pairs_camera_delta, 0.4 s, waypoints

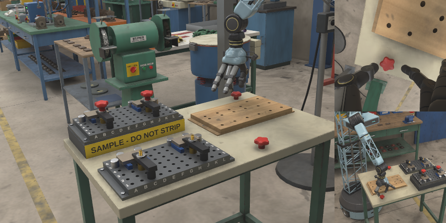R 309 -117 1702, 6 94 35, -69 29 -67, 58, tips 0 -42 176, 30 124 158, 0 39 178, -30 125 157. Camera 570, -6 -93 -35

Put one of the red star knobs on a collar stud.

position x=+4 y=+1 z=+9 rotation rx=+0.5 ry=+0.4 rz=+0.2 grip=+1 thumb thumb_x=+0 thumb_y=+0 thumb_z=+0 index index_x=+0 index_y=+1 index_z=-1 middle middle_x=+0 middle_y=+0 middle_z=+0 ring ring_x=+0 ring_y=+0 ring_z=+0
